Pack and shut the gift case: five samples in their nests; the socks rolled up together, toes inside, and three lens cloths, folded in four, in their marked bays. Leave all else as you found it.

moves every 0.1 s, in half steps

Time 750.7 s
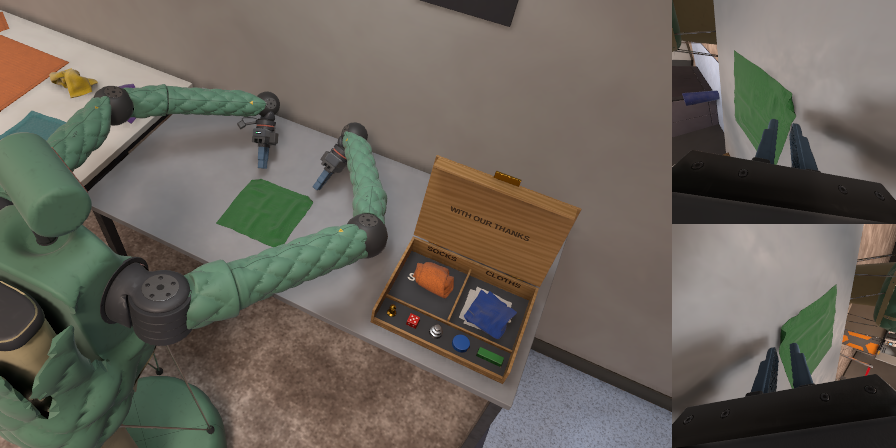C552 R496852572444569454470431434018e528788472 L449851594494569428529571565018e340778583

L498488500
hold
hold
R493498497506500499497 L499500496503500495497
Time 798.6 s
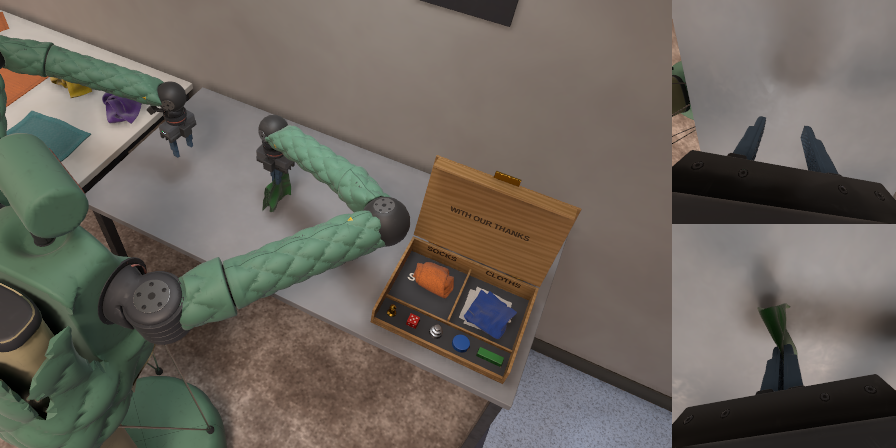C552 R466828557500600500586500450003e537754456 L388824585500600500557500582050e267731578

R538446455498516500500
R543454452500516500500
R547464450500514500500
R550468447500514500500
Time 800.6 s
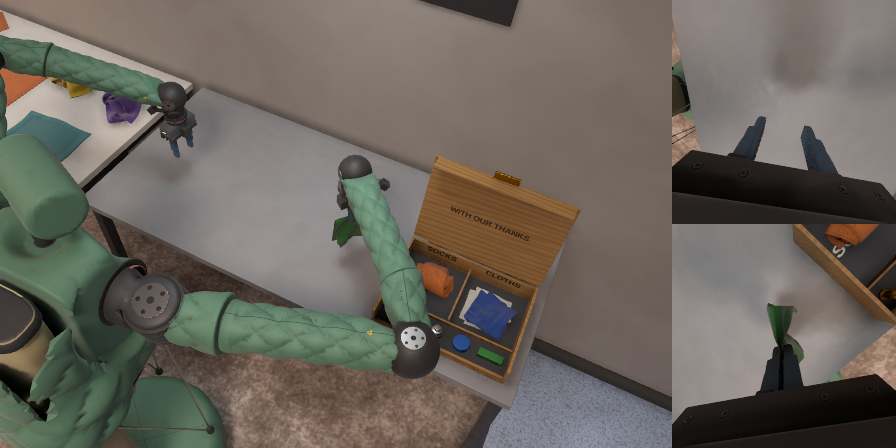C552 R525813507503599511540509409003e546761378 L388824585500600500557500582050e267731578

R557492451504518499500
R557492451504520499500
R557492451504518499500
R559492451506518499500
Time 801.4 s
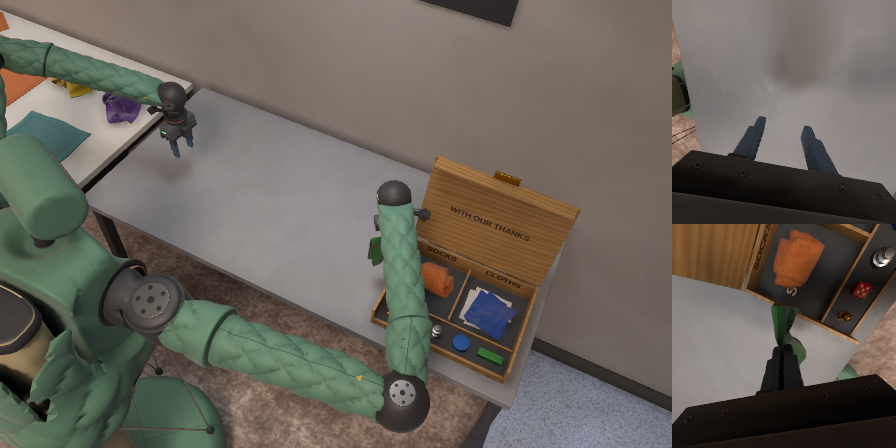C552 R551811487508598517515515402003e540767353 L388824585500600500557500582050e267731578

R565498460506520499500
R566500466506518499500
R567502468506518499500
R570504471506518501500e496510491
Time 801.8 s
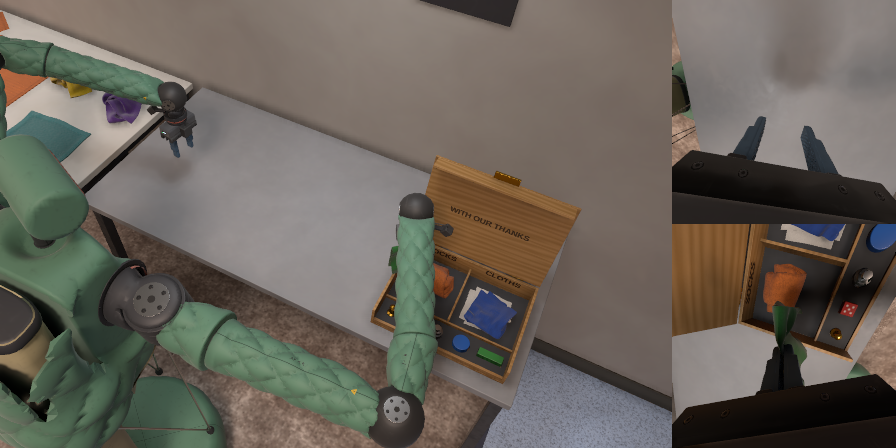C552 R565812480510598519502519402003e537769346 L388824585500600500557500582050e267731578

R569504478506516501500e497510496 Le509508504
R574506481506516501500
R574506485508516500500
R572512485506516501500
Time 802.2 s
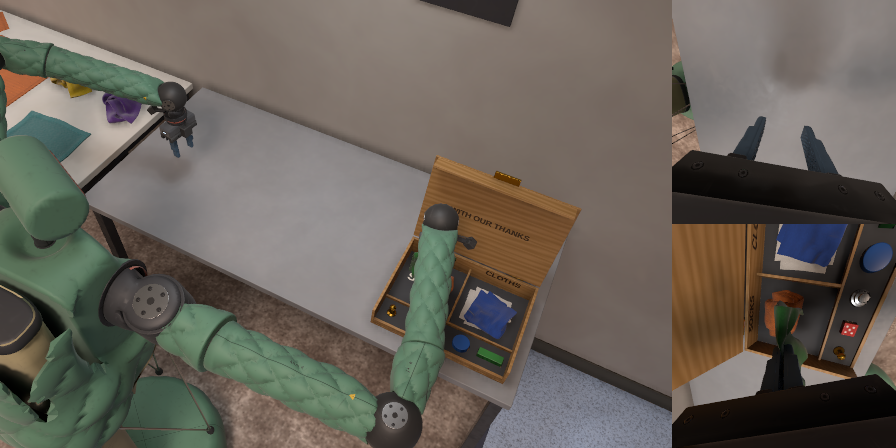C552 R581815476511597523490524403003e535771344 L388824585500600500557500582050e267731578

R573510487508516500500
R571510487508516500500
R572510485506516501500
R575508487506516501500
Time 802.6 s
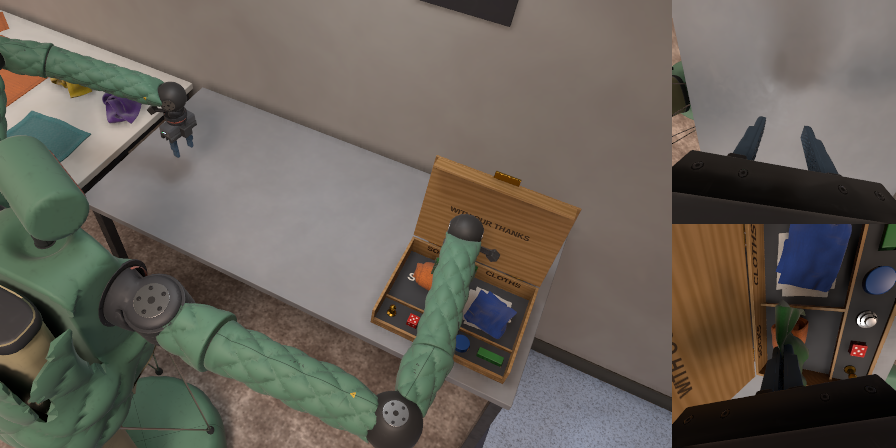C552 R597818474512596526479529406003e536771344 L388824585500600500557500582050e267732578

R573510487506516501500
R571510487506516501500
R571508487508516500500
R573508487508516500500
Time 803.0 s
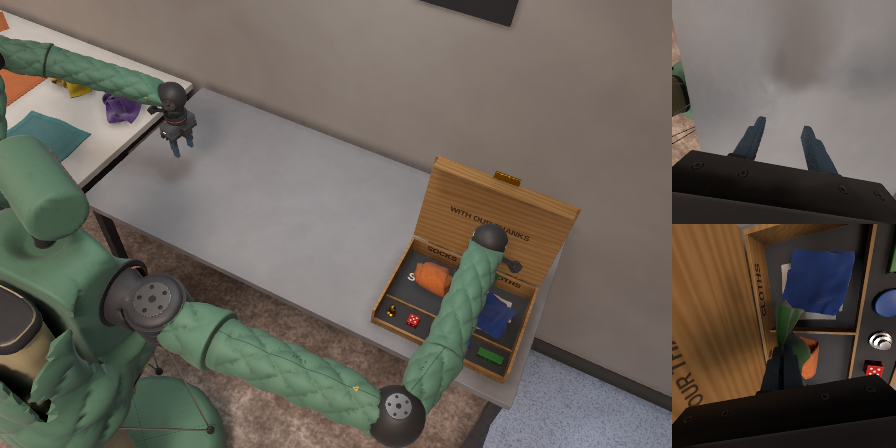C552 R613821471514594530468533411003e537770347 L388824585500600500557500582050e267732578

R571510487506516501500
R569508488506516501500
R563508487506514499500
R547504490506510499500
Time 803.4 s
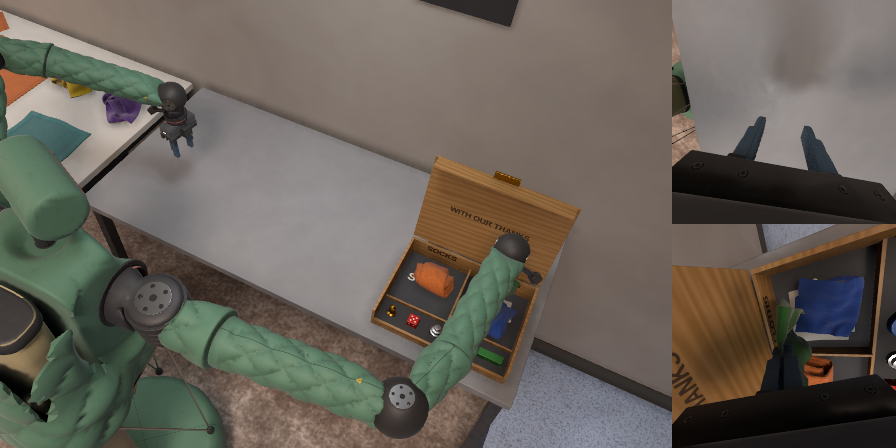C552 R627823469517593532459536416003e539769351 L388824585500600500557500582050e266732578

R529500494504508499500
R515496495
hold
hold
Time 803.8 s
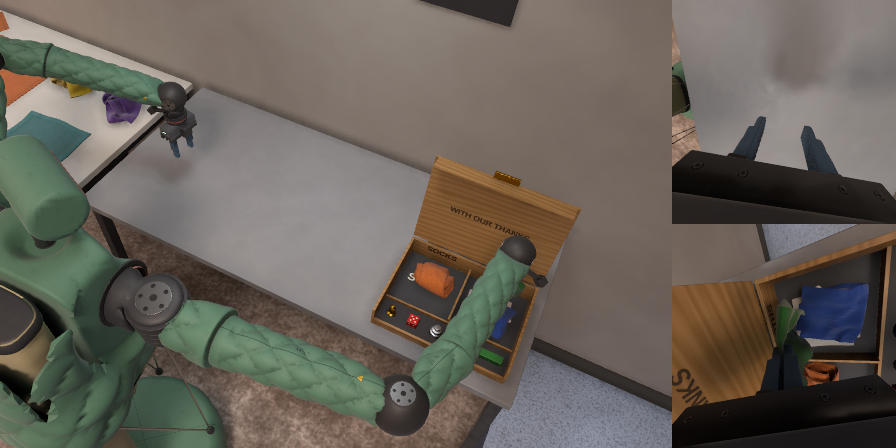C552 R630824468518593533457537418003e539769352 L388824585500600500557500582050e266732578

hold
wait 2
R496494501
hold
hold
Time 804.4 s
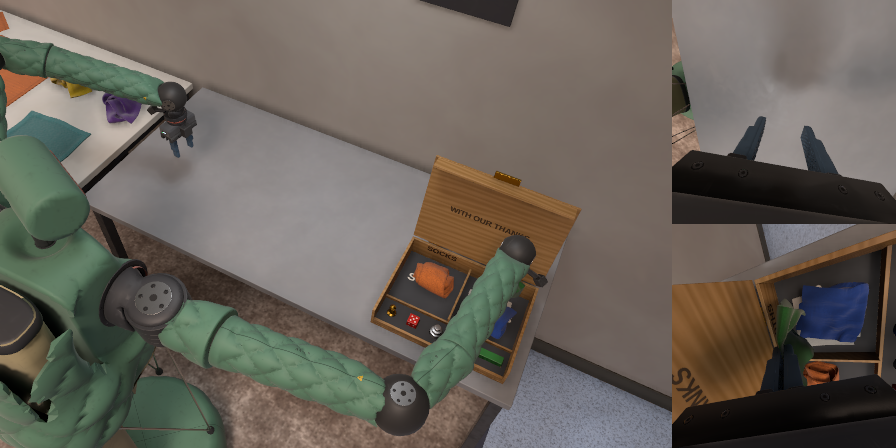C552 R630824469518593533457537418003e539769352 L388824585500600500557500582050e266732578

hold
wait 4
R499498504
R502500508
R507504515
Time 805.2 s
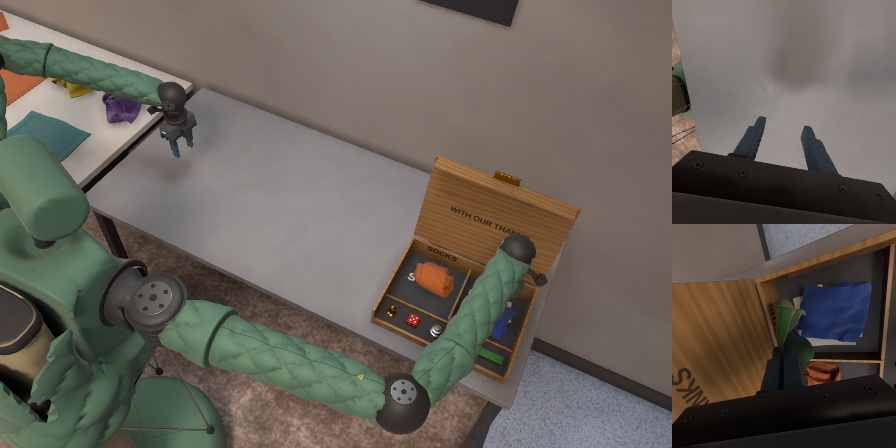C552 R631824470518593533457537418003e540769353 L388824585500600500557500582050e266732578

R510508518
R511512524
R511512524
R510516520
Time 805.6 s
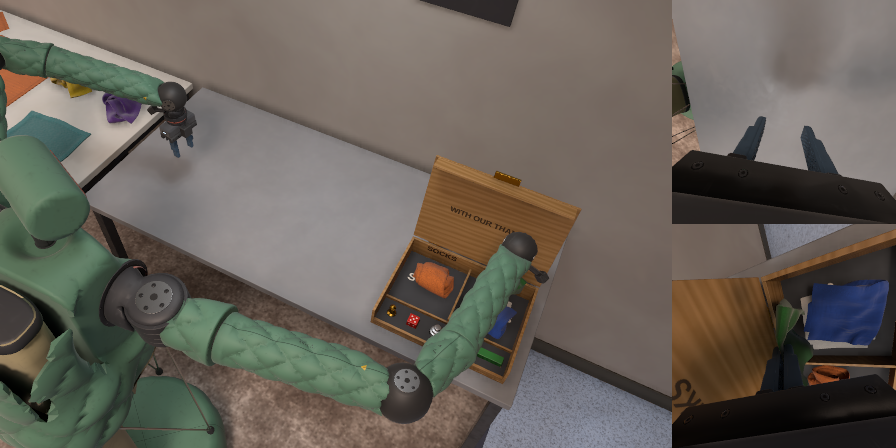C552 R634827474518593533457537418003e542768359 L388824585500600500557500582050e266732578

R508520517502500500500
R501524504
R494524493504500497500
R488516482
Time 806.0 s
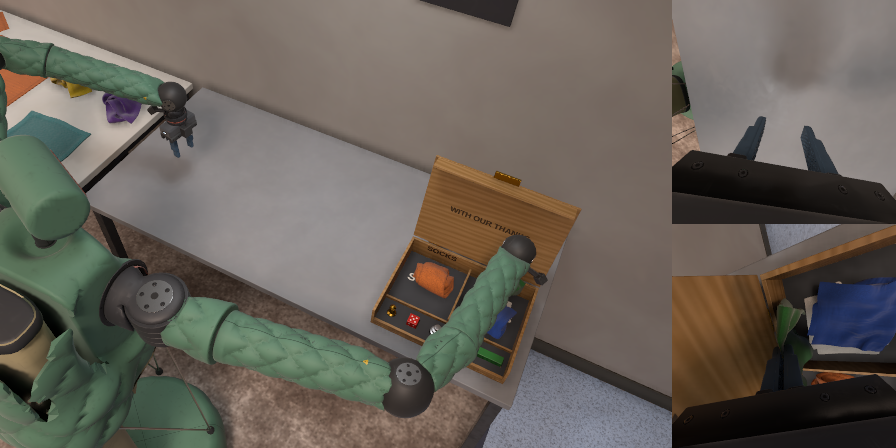C552 R635832476518593534457538418003e542769360 L388824585500600500557500582050e266731578

R485508475506500499500
R482504471
R482504471504500497500
R482502473504500497500
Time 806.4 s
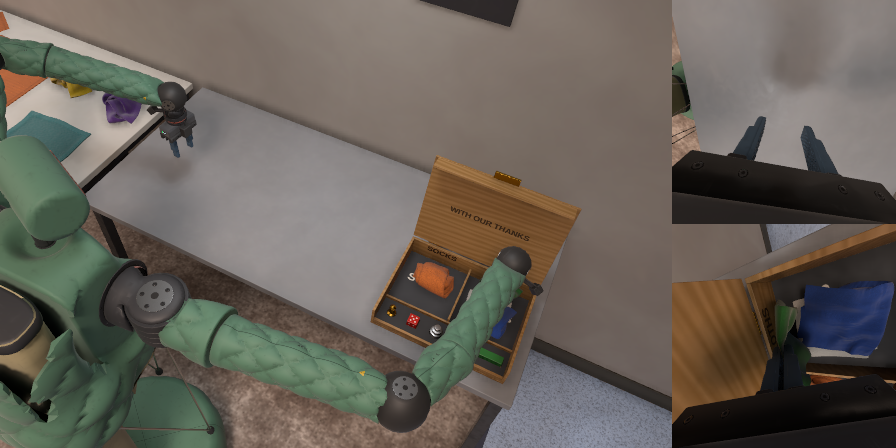C552 R632835471519591537458541419003e540770353 L388824585500600500557500582050e266731578

R482504471505500497500
R483506469506500499500
R484508471506500499500
R484508473
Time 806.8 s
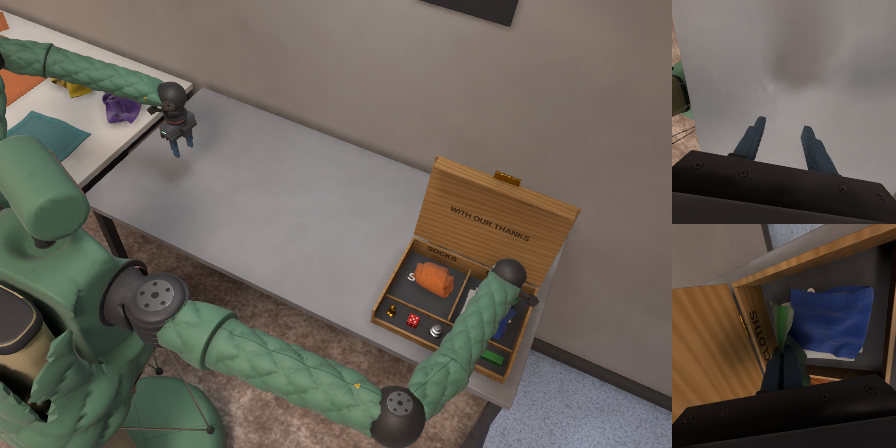C552 R629837465521589540458545421003e536770346 L388824585500600500557500582050e266732578

R482510473504500497500
R485512475505500497500
R485516475507500496500
R487516476507500496500
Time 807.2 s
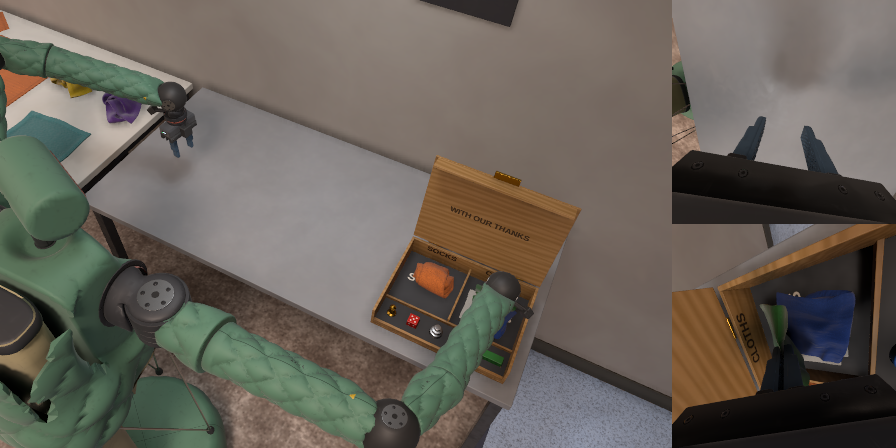C552 R626841459522587543459549423003e533770339 L388824585500600500557500582050e266732578

R485516479509500496500e491508486
R486518480509500496500e491510486
R488520480509500494500
R488520482511500494500
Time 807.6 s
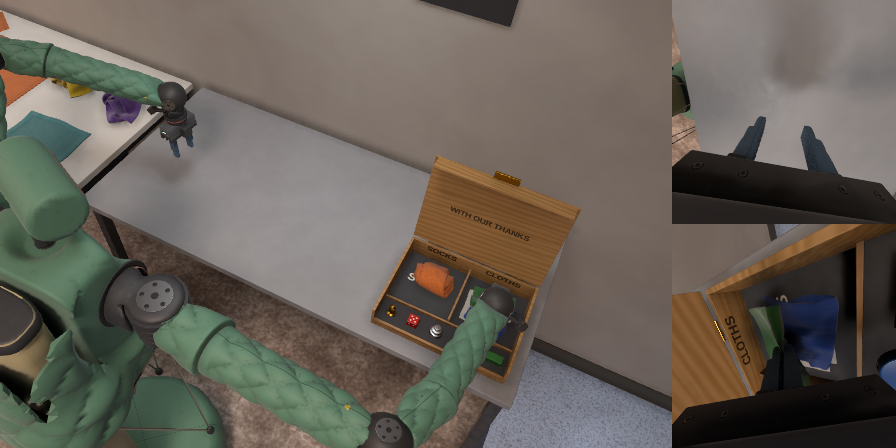C552 R624845455525584548461555426003e530772333 L388824585500600500557500582050e266732578

R490522482511500494500
R491520486513500493500
R492518491513500493500
R494514493511500496500
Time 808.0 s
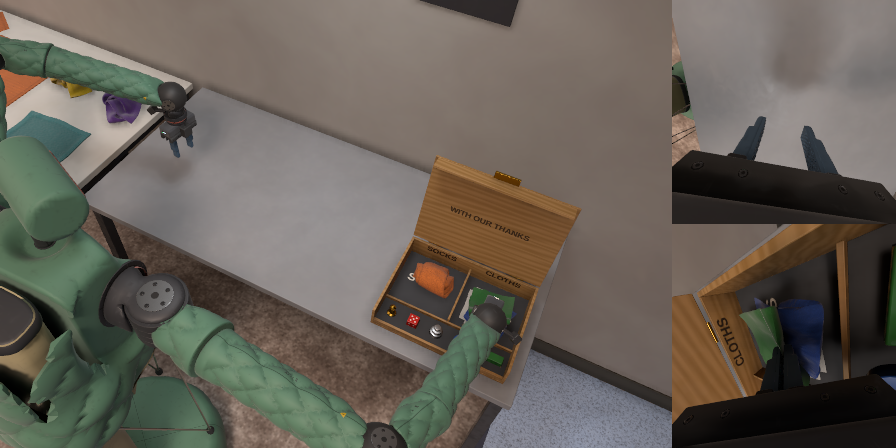C552 R622850452529578555464563431003e527772329 L388824585500600500557500582050e267732578

R495506495507500496500
R495500497
hold
hold
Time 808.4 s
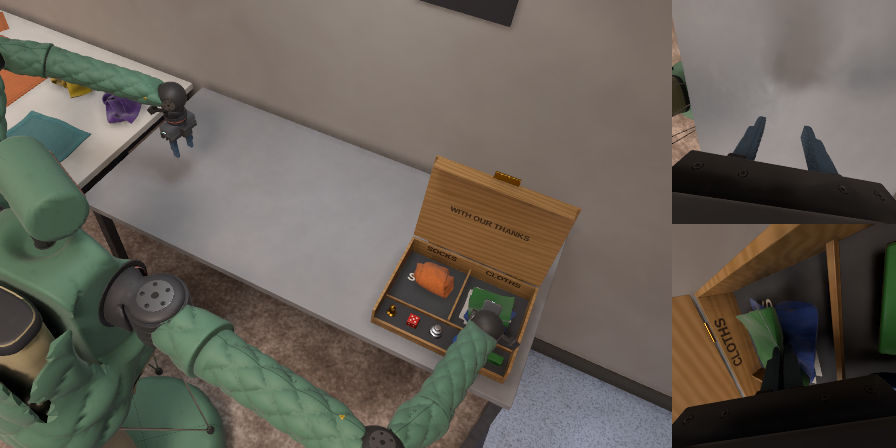C552 R622852452530576558465565433003e526772328 L388824585500600500557500582050e267732578

hold
R498492500500500500512
R498490500500500500517
R498490500
R498490498
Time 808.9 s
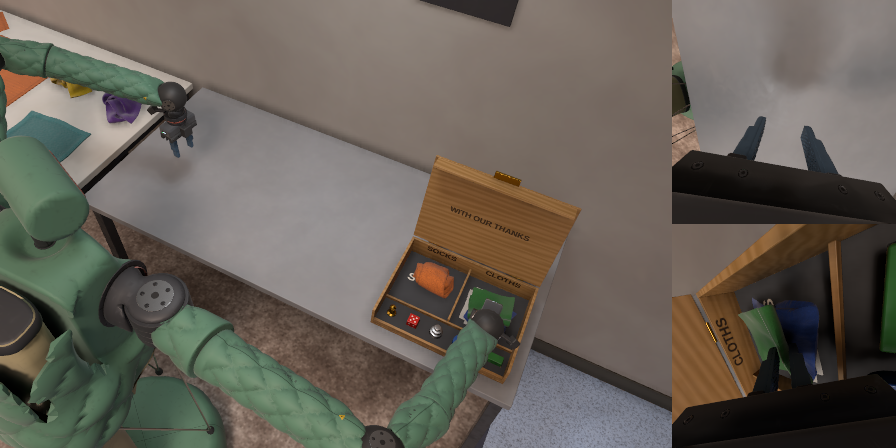C552 R622851452530576558465565433015e526772328 L388824585500600500557500582050e267732578

R494490491
R489492484
R485490479
R484484473
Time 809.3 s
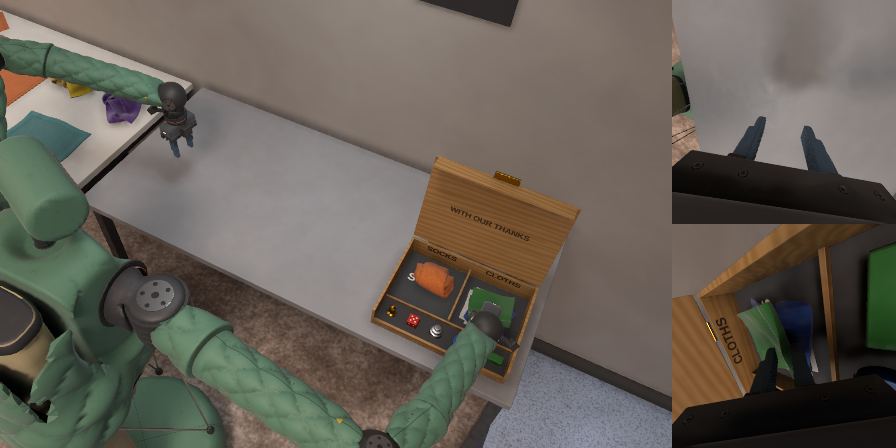C552 R620850449530576558465565433020e525772325 L388824585500600500557500582050e267732578

R481476469e486506480
R481468467e483508477
R481452469
R484444473
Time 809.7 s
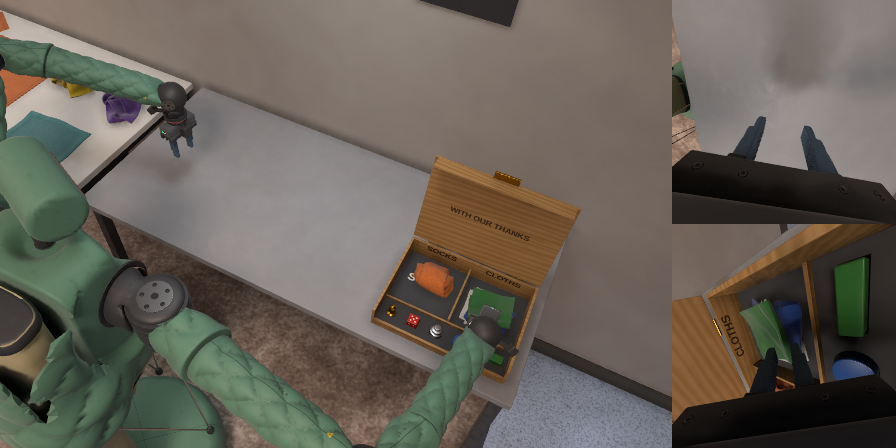C552 R618846444530576558465565433020e519773318 L388824585500600500557500582050e266732578

R489458484
R494482493
hold
hold
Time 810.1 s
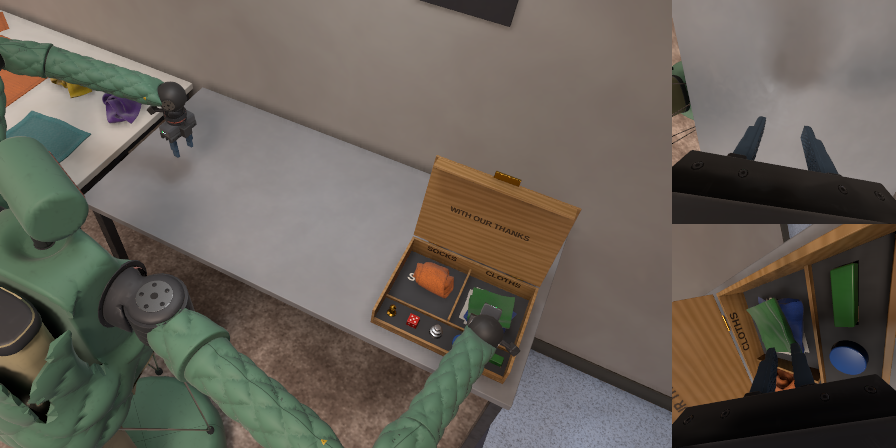C552 R616839441530576558465565433020e517772316 L388824585500600500557500582050e267732578

hold
hold
R500492502496500501505
R506490507491500504515
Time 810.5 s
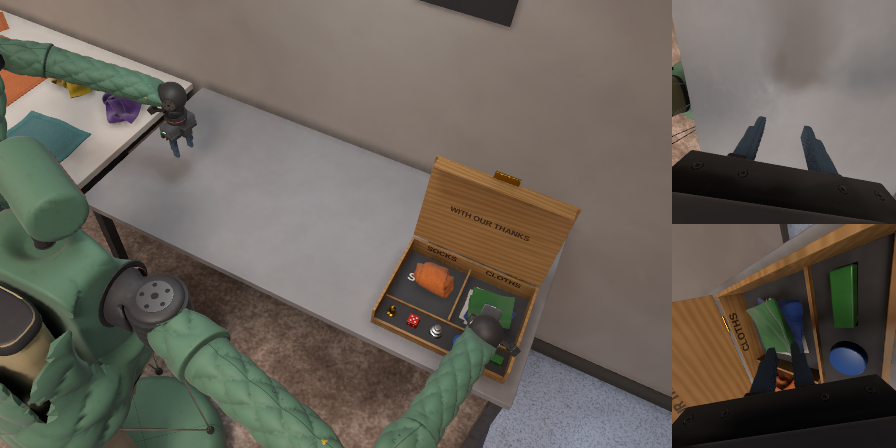C552 R616839441530576557465564432020e518772316 L388824585500600500557500582050e267732578

R513488514484500510500
R520486518478500513516
R525486521472500514500
R527490523470498514506
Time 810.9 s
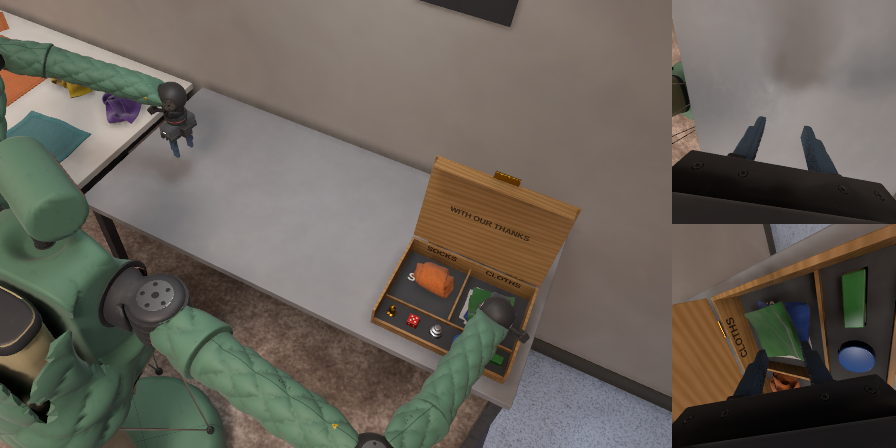C552 R621837444523586545460551424046e525770325 L388824585500600500557500582050e267732578

R531496522470496512500
R531502522470494512506
R531504522470492512500
R531508522472490512506
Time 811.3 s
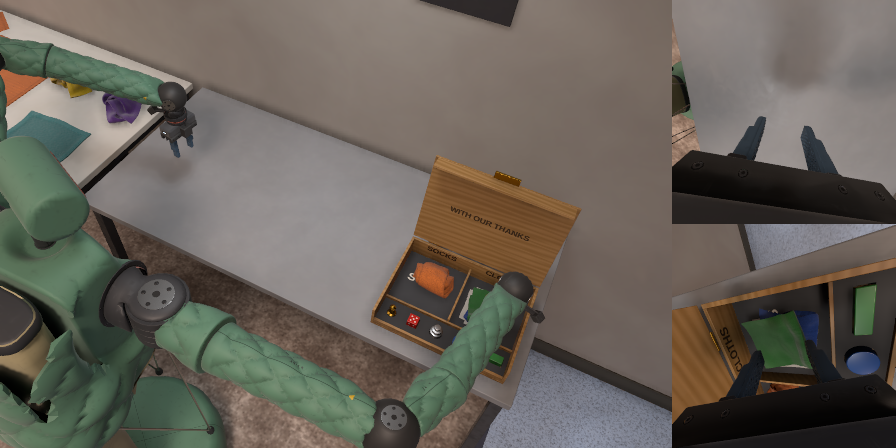C552 R628838449513596526459529413058e535769342 L388824585500600500557500582050e267732578

R531508520473492510500
R528508519475492509504
R524508516475492509500
R521510512477494509500
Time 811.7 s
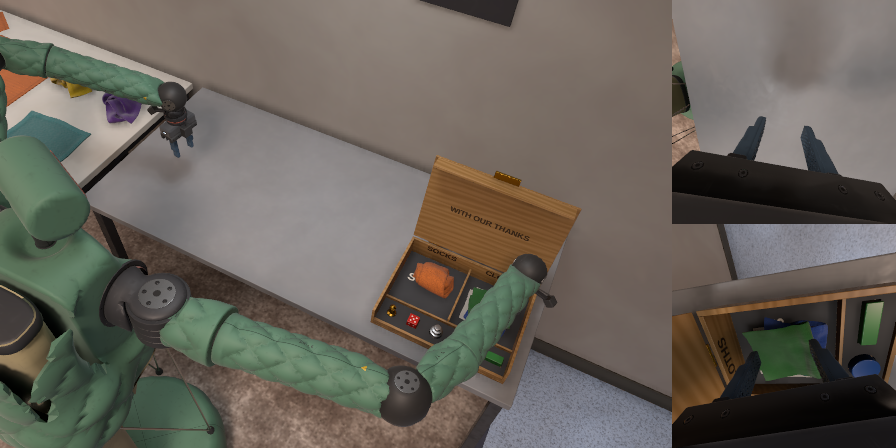C552 R634841453505599511463512408068e542770360 L388824585500600500557500582050e266732578

R515516511483496506500
R512522508489496504500e520504567
R507526505e512502549
R503526504498500500503
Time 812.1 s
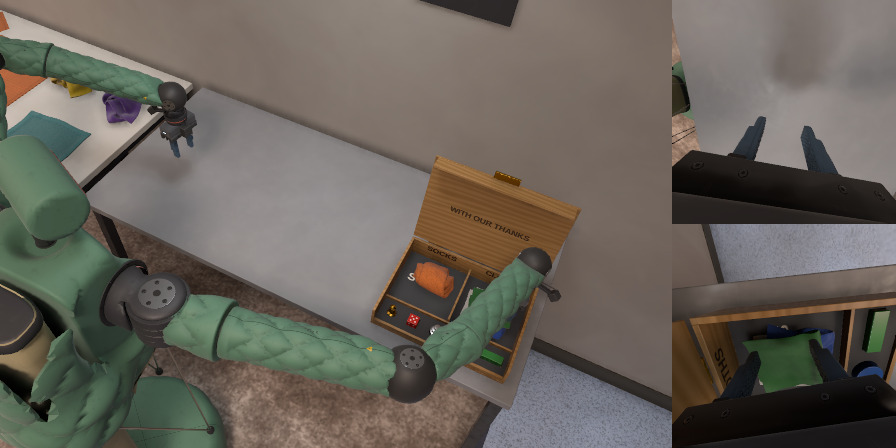C552 R637846455500600500466500406068e545770370 L388824585500600500557500582050e266731578

R500528498
R498526498
R498522498
R498520500
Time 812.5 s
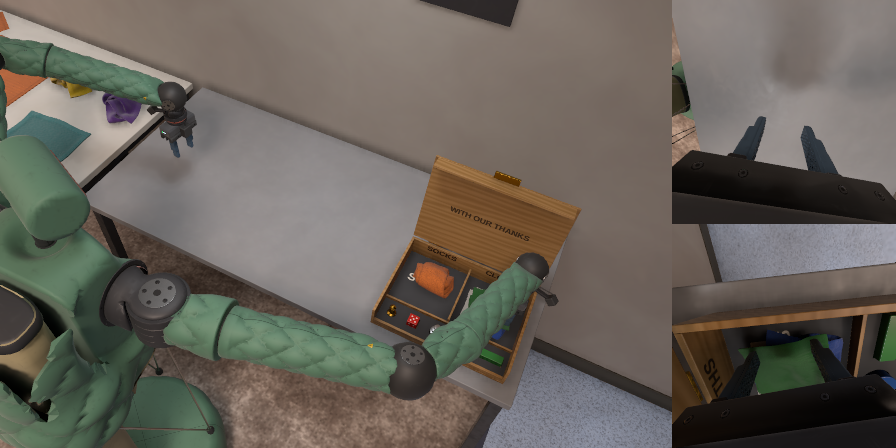C552 R638853455500600500466499406071e545772371 L388824585500600500557500582050e266731578

R498516500
R498512498500500500497
R496508499
R496506499
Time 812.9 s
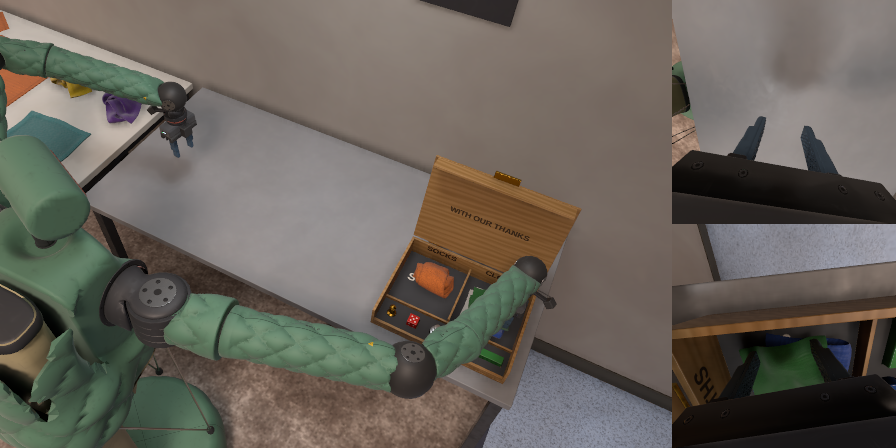C552 R638856455499600499466499406070e546772372 L388824585500600500557500582050e266732578

hold
hold
R498498498
hold
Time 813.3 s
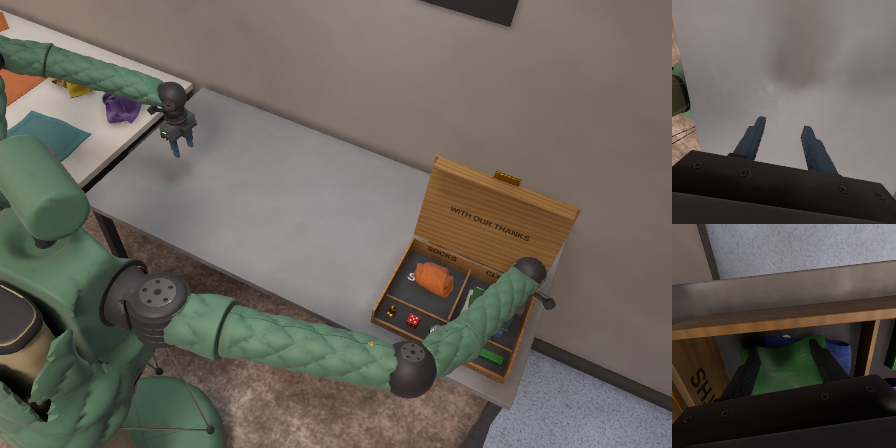C552 R638857456499600499466499406068e546772373 L388824585500600500557500582050e266731578

R498496498502500498503
hold
R498496498500500500500
R498496498500500500497
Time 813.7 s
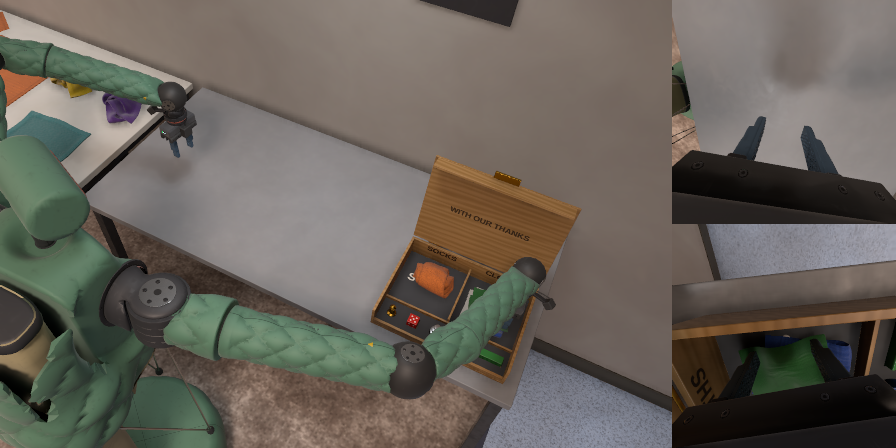C552 R638857456500600500466500406070e545772372 L388824585500600500557500582050e266732578

hold
R498496498
hold
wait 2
R496484499
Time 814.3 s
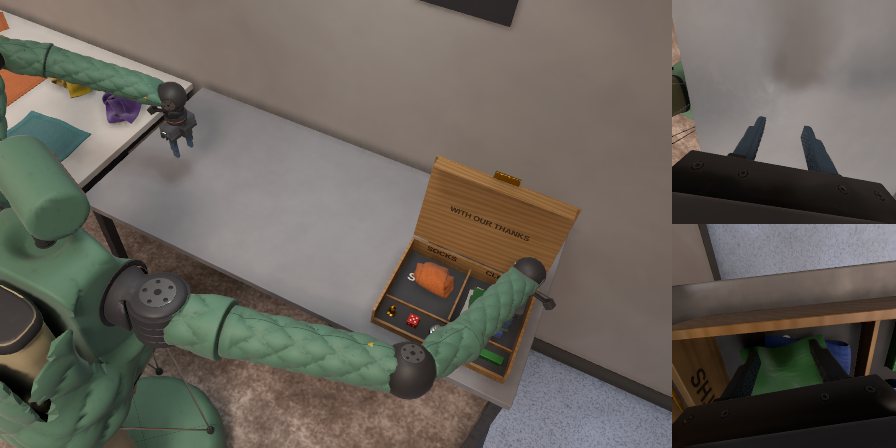C552 R638857455500600500466500406068e545772372 L388824585500600500557500582050e266731578

R496470499500500500503
R494450499
R490438500
R477432499505502497500
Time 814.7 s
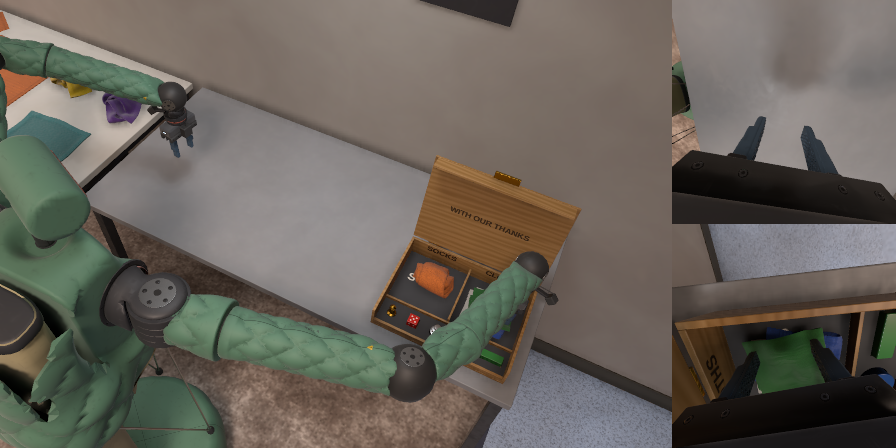C552 R637849455500600500466500406071e545771370 L388824585500600500557500582050e266731578

R465432497511504496496
R454434495515506493500
R448438496515506493494
R446440497515508495500
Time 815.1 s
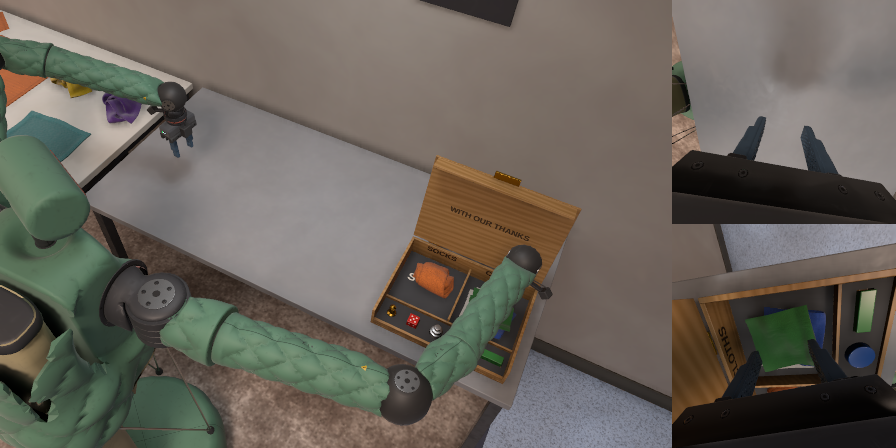C552 R629836455505599509463510408065e541769356 L388824585500600500557500582050e266731578

R447442499517508494500
R449442498517506494500
R448444496515506493496
R448444496515506493500
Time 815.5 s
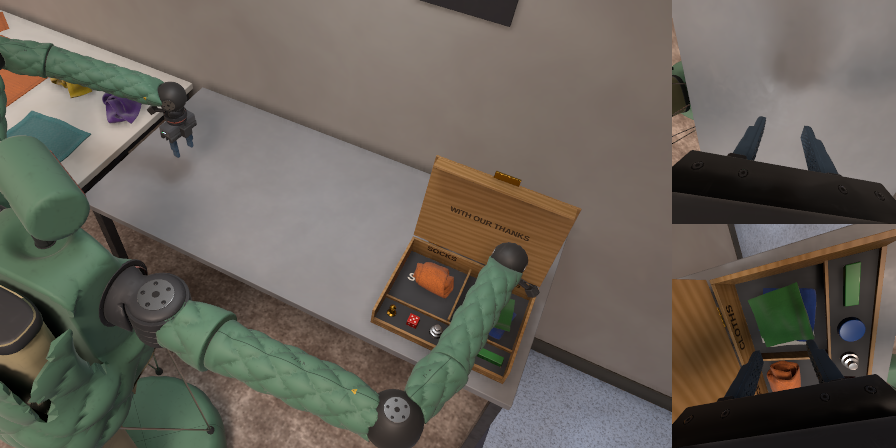C552 R618825455510598520459522412061e535769343 L388824585500600500557500582050e266732578

R453448498513504495500e483508467 Le515504505
R465460497510504498500
R475472499508502498500
R487486499
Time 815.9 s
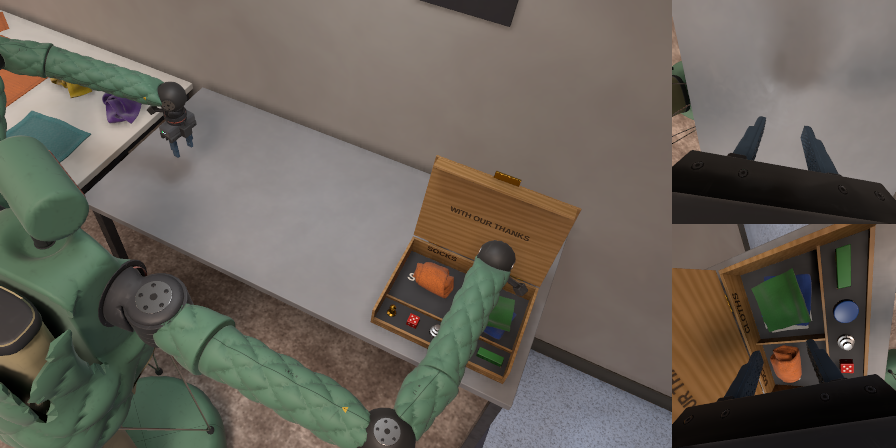C552 R611817454514595527457530415061e531770335 L388824585500600500557500582050e267732578

R494492499502500500500
hold
hold
R496484503500506502500
